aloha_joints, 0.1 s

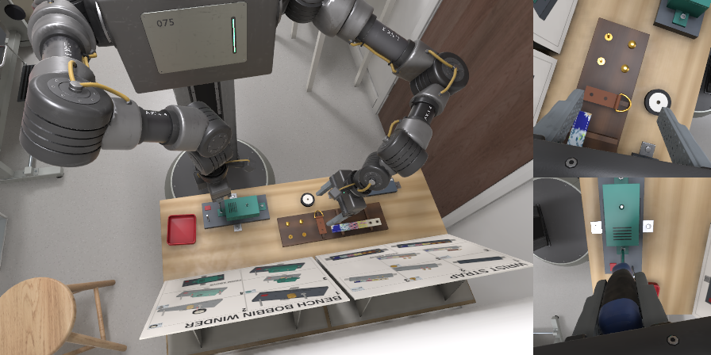R joints 111 -4 -122 119 -51 4 -70, 382 -25 169, 0 0 -100, 99 14 0, 29. L joints 63 54 -75 107 -68 -1 -131, 462 266 95, 1 -42 -91, -100 -2 0, 82. Torso joints 771. Base. Camera 753 -26 1002, -41 15 -90, 24 97 5
[1.102, 0.946, -1.313, 1.872, -1.187, -0.011, -2.289, 0.75, 1.946, -0.073, -2.135, 2.069, -0.884, 0.077, -1.226, 0.26, 0.771, 0.000, 0.000, 0.000]

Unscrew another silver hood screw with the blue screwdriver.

[1.102, 0.944, -1.313, 1.869, -1.187, -0.011, -2.291, 0.75, 1.970, -0.094, -2.176, 2.067, -0.833, 0.080, -1.781, 0.01, 0.771, 0.000, 0.000, 0.000]
